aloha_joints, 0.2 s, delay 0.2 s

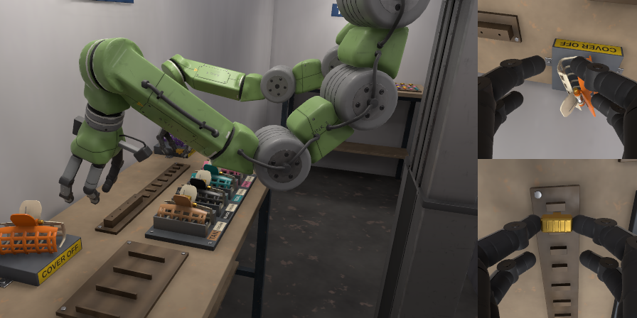R joints -2 17 39 43 137 123 -39, 601 -183 917, 0 0 -100, -100 3 0, 24, tips 19 -20 147, 18 20 146, -18 29 147, -18 -29 147. L joints 25 5 33 88 142 143 20, 548 331 1019, 35 -16 -92, 0 98 -17, 20, tips 19 18 147, 18 -18 147, -18 -40 147, -18 41 147. Torso joints 793. Base. Camera 127 899 1333, 23 -91 -35, -96 -26 4
[0.433, 0.093, 0.573, 1.538, 2.484, 2.489, 0.349, 0.16, 0.019, 0.018, 0.147, 0.018, -0.018, 0.147, -0.018, -0.040, 0.147, -0.018, 0.041, 0.147, -0.027, 0.300, 0.689, 0.745, 2.399, 2.146, -0.685, 0.19, 0.019, -0.020, 0.147, 0.018, 0.020, 0.146, -0.018, 0.029, 0.147, -0.018, -0.029, 0.147, 0.793, 0.000, 0.000, 0.000]

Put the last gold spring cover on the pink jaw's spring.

[0.433, 0.092, 0.574, 1.539, 2.483, 2.489, 0.349, 0.16, 0.019, 0.018, 0.147, 0.018, -0.018, 0.147, -0.018, -0.041, 0.147, -0.018, 0.041, 0.147, -0.065, 0.008, 1.066, 0.849, 2.169, 2.487, -0.885, 0.07, 0.019, -0.016, 0.146, 0.018, 0.014, 0.145, -0.018, 0.029, 0.147, -0.018, -0.029, 0.147, 0.793, 0.000, 0.000, 0.000]
